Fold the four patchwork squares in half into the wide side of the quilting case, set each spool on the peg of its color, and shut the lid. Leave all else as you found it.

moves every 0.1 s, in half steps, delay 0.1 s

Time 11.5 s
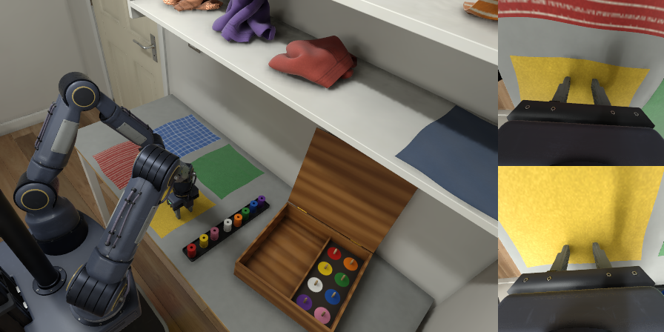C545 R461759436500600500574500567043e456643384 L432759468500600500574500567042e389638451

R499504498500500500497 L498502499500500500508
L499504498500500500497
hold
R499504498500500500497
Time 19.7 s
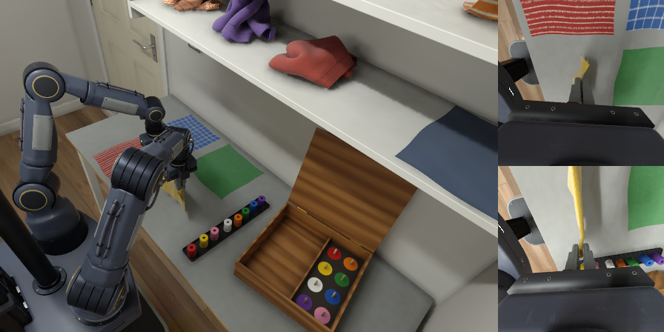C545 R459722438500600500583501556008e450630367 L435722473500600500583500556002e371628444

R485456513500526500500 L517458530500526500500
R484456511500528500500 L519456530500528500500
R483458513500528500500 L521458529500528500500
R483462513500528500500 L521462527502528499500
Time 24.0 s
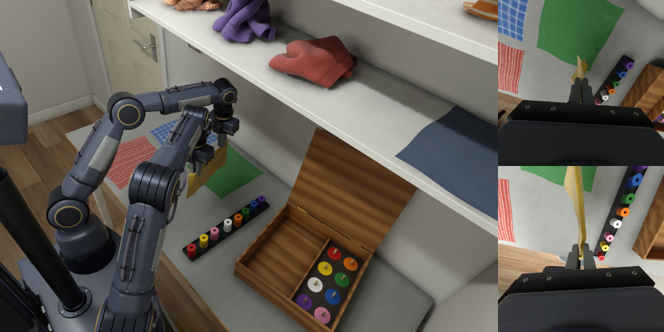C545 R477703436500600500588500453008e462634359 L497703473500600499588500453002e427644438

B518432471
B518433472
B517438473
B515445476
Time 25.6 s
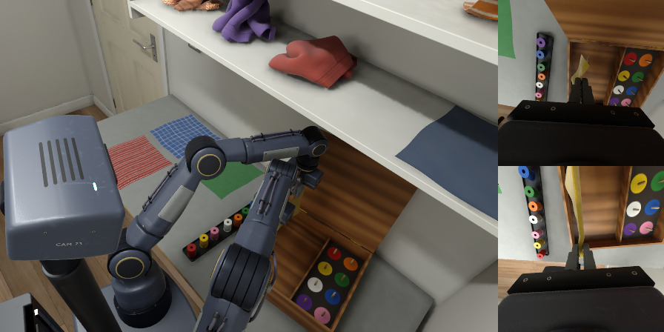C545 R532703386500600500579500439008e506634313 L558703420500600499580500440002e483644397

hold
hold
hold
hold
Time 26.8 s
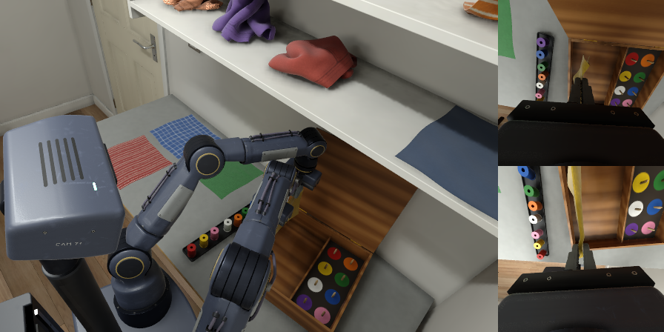C545 R531705387500600500579500439008e505634314 L557705421500600499580500440002e482643397

R490530501 L491528498
R491532498 L492532500
R491532498 L492532500
R493532498 L491532498
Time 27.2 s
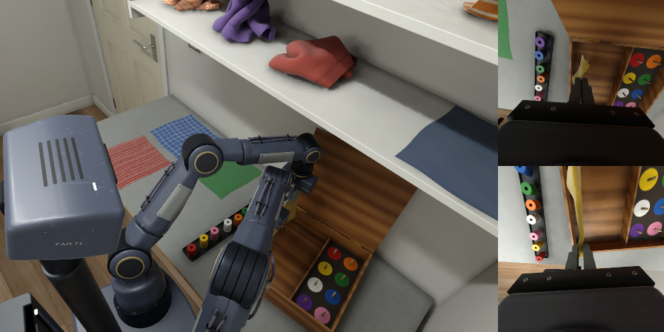C545 R529711387500600500579500439008e505635315 L555711421500600499580500440002e481643398

R495532497 L493532498
R497534497 L495532497500498500500
R497532497500498500500 L497532497
R497532497 L497530497
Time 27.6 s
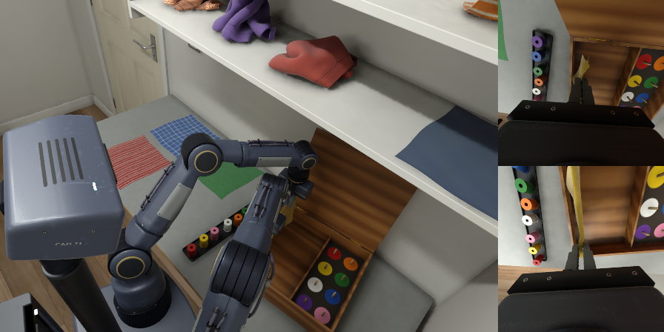C545 R529718387500600500579500439008e506636316 L554718421500600499580500440002e481643399

R497530497 L497532497
R497530497 L499530498
R499532496 L501532496
R502532493 L503532495
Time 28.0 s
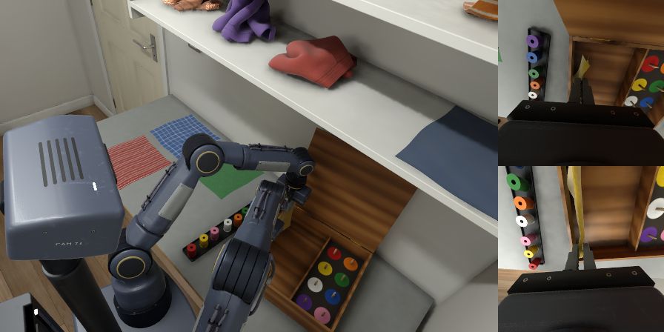C545 R528725387500600500580500440008e506637318 L554725421500600499580500440002e482644400

R508528491 L506528492
R513526486 L511526488
R518524484 L516522485
R522520481502500501500 L520520482502500501500
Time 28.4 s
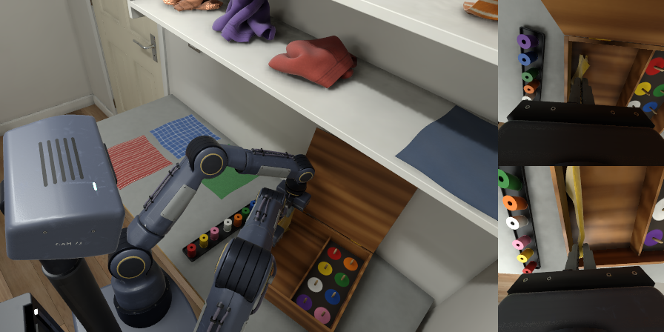C545 R530731386500600500580500440008e508638319 L555731420500600499580500440002e484647400

R522518481503500503500 L523516481503500503500
R523516479504500505500 L525516478506500505500
R523516479506500507500 L523516481506500505500
R523516479506500507500 L522518481506500507500
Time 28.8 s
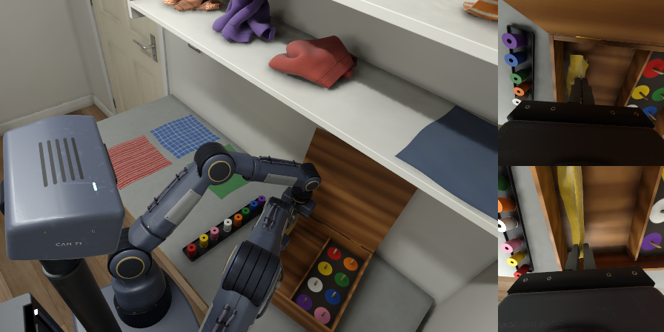C545 R535736382497600501580503440008e512639317 L560736416497600501580503441002e490650398

R522518481506500507500 L522518481506500507500
R520520482507500508500 L521520479507500508500
R520520482507500508500 L520520482507502508500
R520522482507500508500 L520522482507500508500
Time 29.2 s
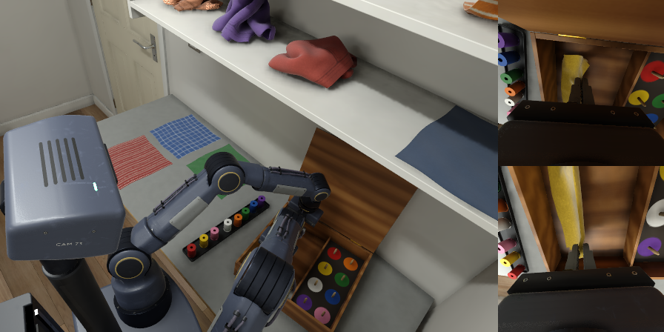C545 R539740379492600506580510440008e517640314 L565740413492600505580509441002e497656394

R518522482507500508500 L518522484507500508500
R518522482507500508500 L518522482507500508500
R518522482507500508500 L518522484507500508500
R518522484507500508500 L518522484506500507500
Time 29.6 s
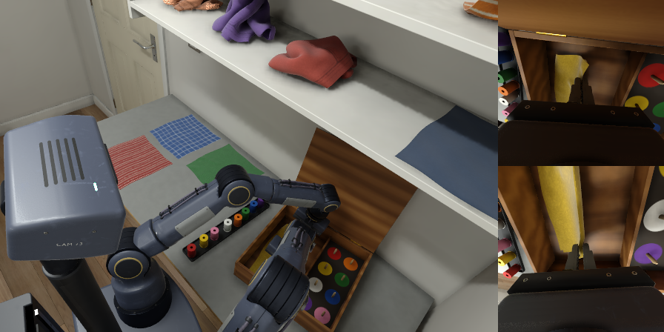C545 R544745375486598511579517441008e524641311 L569744409486599510579517441002e504663389

R518524484504500507500 L518524484506500507500
R516524485504500505500 L516524485506500505500
R514522485504500505500 L514524485504500505500
R513520488 L511520488503500503500
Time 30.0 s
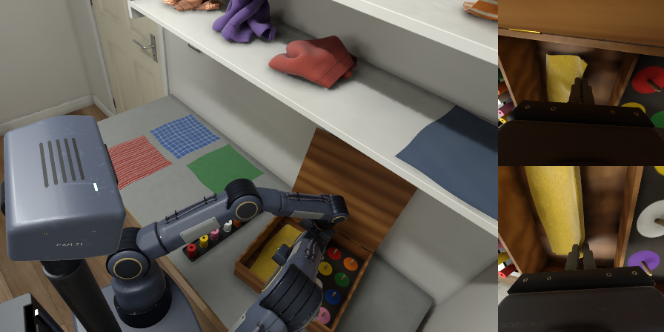C545 R548750372481597514578524442008e530645309 L573750406481597513578523442002e510671385

R510516491502500501500 L510518491
R507514494 L507512494
R505508494 L503508495
R503506495 L501504496
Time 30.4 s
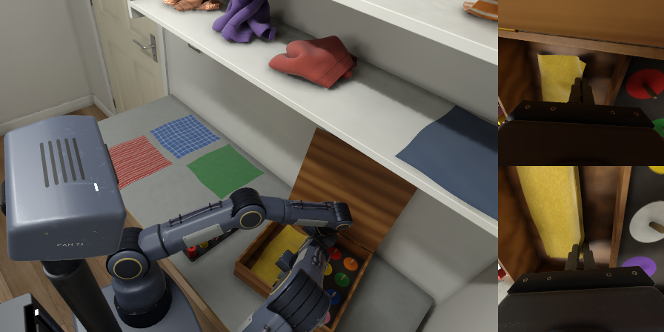C545 R550754370479597516577526442008e533647308 L576754404479597515578525442002e513677383

hold
hold
hold
R498498501500500500515 L498498501500500500521
hold
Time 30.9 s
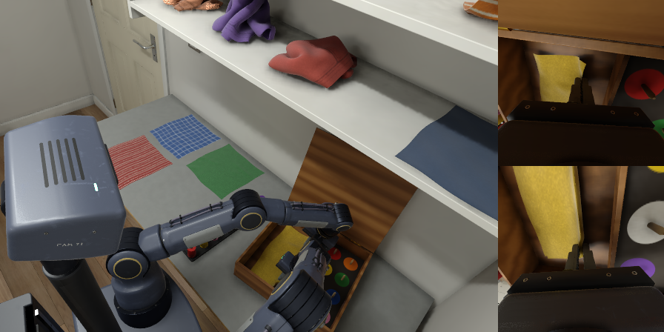C545 R551755370479597516577526442008e534647308 L576754404479597515578525442002e513678383

hold
hold
hold
hold
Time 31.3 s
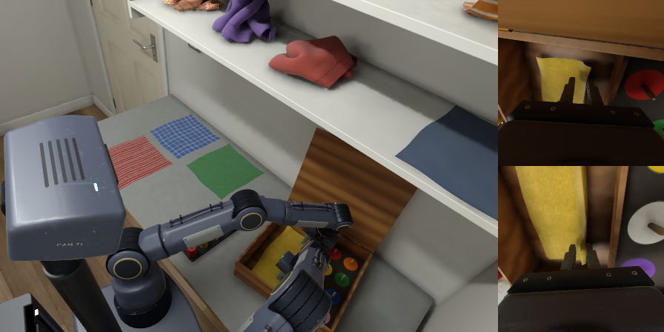C545 R551755370479597516577526442023e534647308 L576754404479597515578525442023e513678383

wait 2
R501498496 L501500496
R508498491497500497500 L506498492499500496500
R511498488496500495500 L511498488496500495500
R510498491496500493500 L510498491496500493500
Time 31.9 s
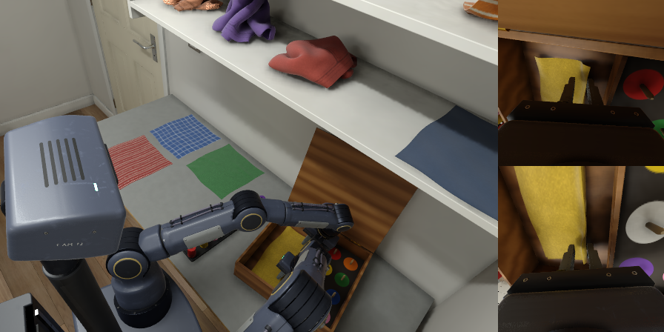C545 R551755369480597515577525442023e534647308 L577754403480597514578525442023e513679383

R510498491496500493500 L508498491496500493500
R508496493494500493500 L506496492496500493500
R507494494494500495500 L506492492494500495500
R505488494496500495500 L505488494494500495500
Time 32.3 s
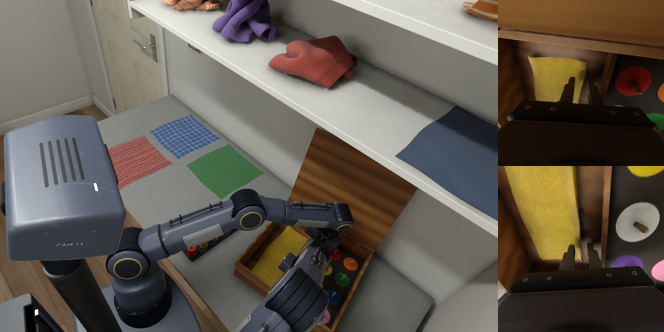C545 R554754368484598512578520441023e532646309 L580754402485598511579519442023e513678383

R503482495496500495500 L501484496496500495500
R497478497496500493500 L498478499496500493500
R496472501493500492500 L496470499493500492500
R496462501493500490500 L495462504493500490500
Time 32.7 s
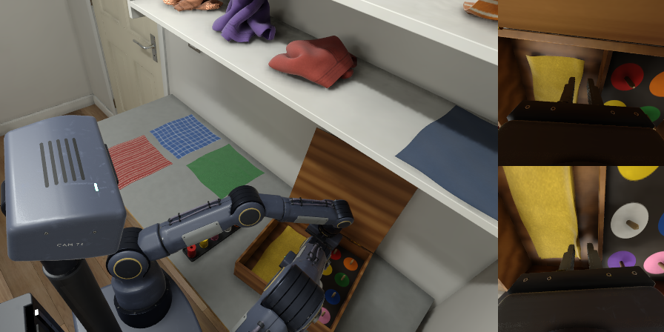C545 R555751367488599509579515441023e529644309 L580751401488599508580514441023e512675384

R495452504493500492500 L493452504493500492500
R490446503494500493500 L491444505494500493500
R487440506496500493500 L487440506496500493500
R482436509496500495500 L481436508496500495500
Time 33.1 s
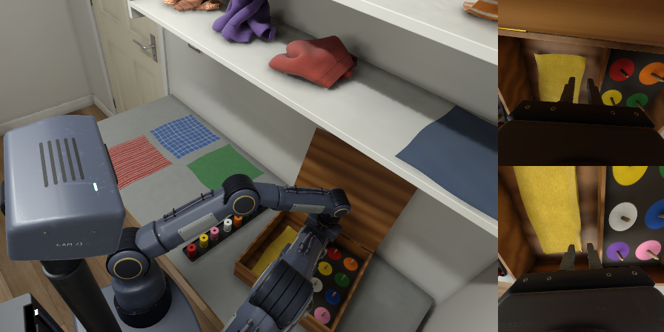C545 R554742368494600504580507440023e524640309 L579742402494600503580507441023e507667387

R478436511496500495500 L478436509496500495500
R476444511497500497500 L478442511497500497500
R476450511497500497500 L476450511497500497500
R478458511497500497500 L478456511
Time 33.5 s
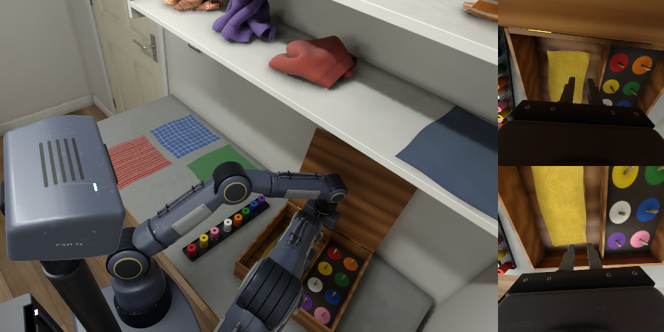C545 R550730370498600502580503440023e517635307 L576730404498600501580502440023e500658390

R481468508 L481466508499500498500
R487478506 L487478506499500498500
R492486502 L490488503
hold
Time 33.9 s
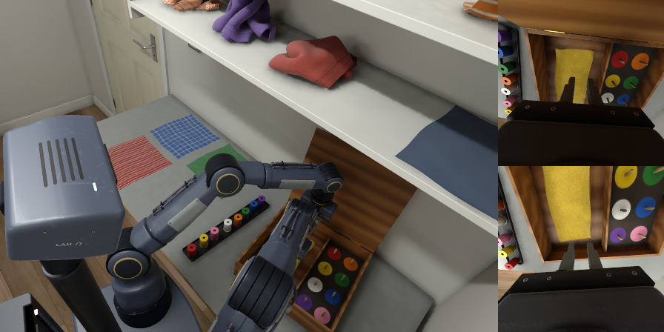C545 R546723372499600500580501440023e514634307 L572723406500600500580500440023e496653391

L498496499
hold
R499500498499500498500
hold
R498498499
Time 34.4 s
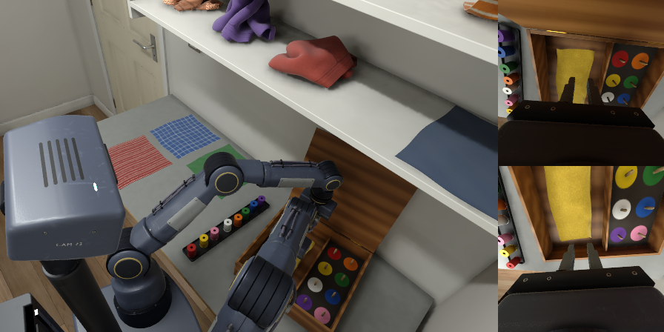C545 R546722372500600500580500440023e514633307 L572722406500600500580500440023e495652391

B500501500
B499506501
B497513503
B495520504
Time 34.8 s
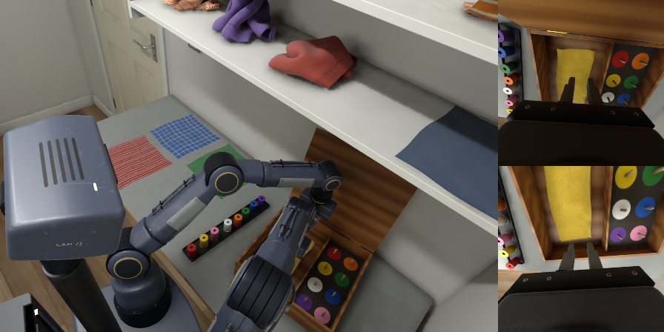C545 R546722373500600500580500440023e513633308 L571722407500600500580500440023e495652392

B493527506
B492534507
B490540508
B489545510
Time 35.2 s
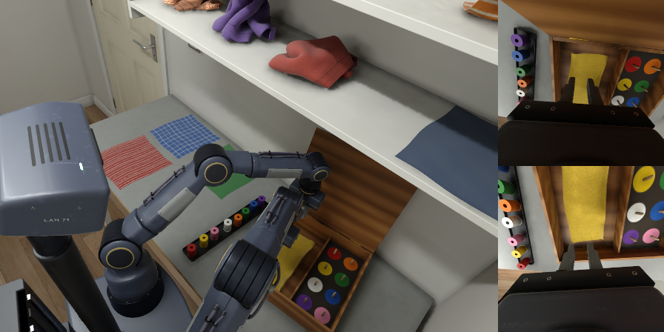C545 R537722382500600500581500441023e506633317 L562722417500600500581500442023e486652401

B487551511
B486556512
B485560513
B484565514
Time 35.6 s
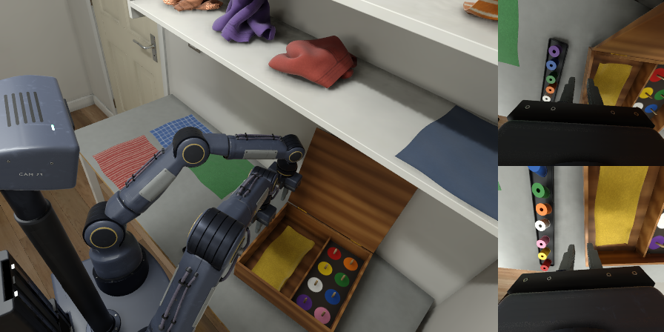C545 R521722401500600500583500444023e492633334 L545722436500600500583500444023e469652418

B483568514
B482571515
B482571516
B481573516
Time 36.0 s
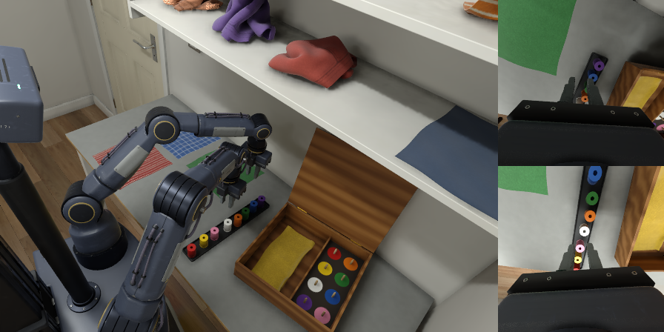C545 R497722425500600500585500447023e471633357 L520722461500600500585500448023e445652440

B481574516
B481575516
B482574516
B482571515
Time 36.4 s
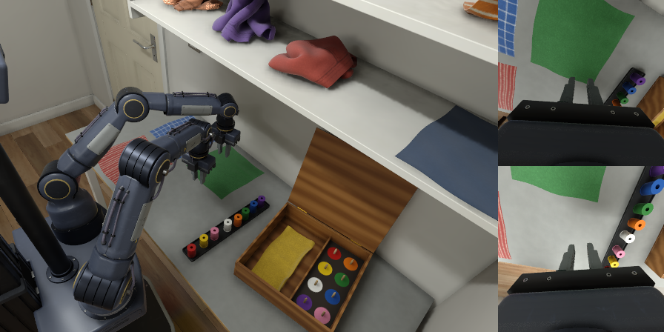C545 R471722451500600500587500451023e447633382 L492722488500600500588500452023e418652463

B482569515
B483567514
B484564514
B485559513
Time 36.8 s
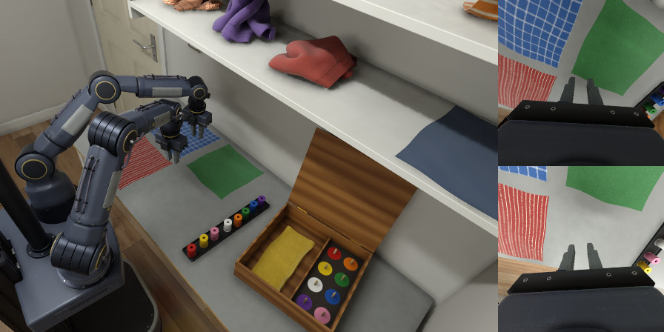C545 R444722474500600500589500455023e424633404 L464722512500600500590500456023e391652484

B486555512
B488551511
B489544509
B490539508
